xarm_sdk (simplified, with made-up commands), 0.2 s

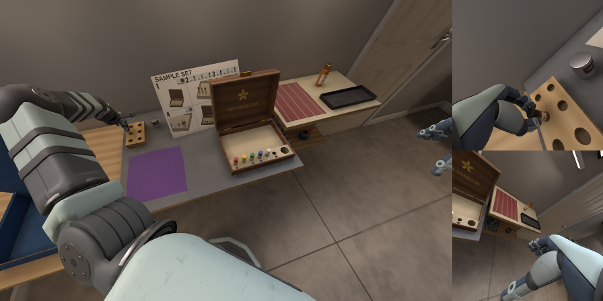R 458 -277 383, -1 0 -100, 100 0 -1, 81, tips 13 -10 103, 18 89 104, 3 90 105, -11 90 102. L 410 699 76, -1 -1 -100, -58 -82 1, 14, tips 13 -24 104, 20 -51 105, 6 -50 106, -9 -34 55. Base. Head 24 55. Camera 119 31 650, 52 23 -82, 41 -91 0
right.set_servo_cartesian([457.7, -276.6, 383.1, -179.5, 0.3, 90.0])
right.set_gripper_position(850)
right.move_thumb(12.5, -10.3, 103.3)
right.move_index(17.8, 89.0, 104.3)
right.move_middle(3.3, 89.6, 105.3)
right.move_ring(-10.6, 89.9, 102.2)
left.set_servo_cartesian([409.9, 699.5, 75.9, 179.2, 0.2, -35.4])
left.set_gripper_position(150)
left.move_thumb(12.6, -23.9, 104.3)
left.move_index(19.6, -51.4, 105.4)
left.move_middle(5.5, -49.9, 106.0)
left.move_ring(-8.7, -33.5, 55.3)
base.move(0.0, 0.0, 0.0)
head.move(24.1, 55.0)

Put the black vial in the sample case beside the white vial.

right.set_servo_cartesian([457.8, -276.5, 383.2, -179.5, 0.2, 90.0])
left.set_servo_cartesian([410.5, 699.2, 78.5, 179.2, 0.2, -35.4])
left.set_gripper_position(130)
left.move_thumb(12.6, -22.8, 104.3)
left.move_index(19.6, -46.5, 105.4)
left.move_middle(5.5, -49.4, 104.9)
left.move_ring(-8.8, -34.3, 54.7)
